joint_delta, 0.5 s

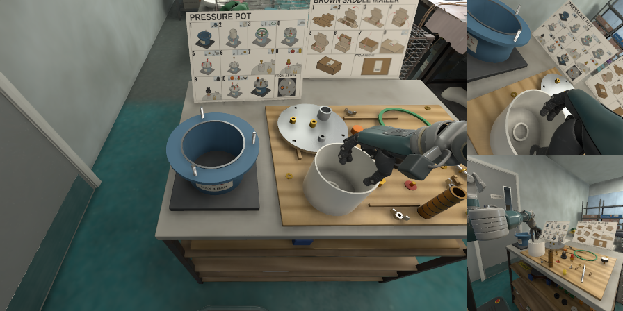R joints 92 97 -87 135 83 -58 16, 395 -272 150, 0 -1 -100, 91 41 0, 48, tips 15 16 124, 24 78 125, 6 78 125, -10 40 66, -21 39 60. Torso joints 652. Base. Head 0 52. Camera 127 -5 537, 62 0 -78, 0 -100 0

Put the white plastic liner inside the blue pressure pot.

R454494461491444568499501t500500500i500500500m500500500r500500500l500500500
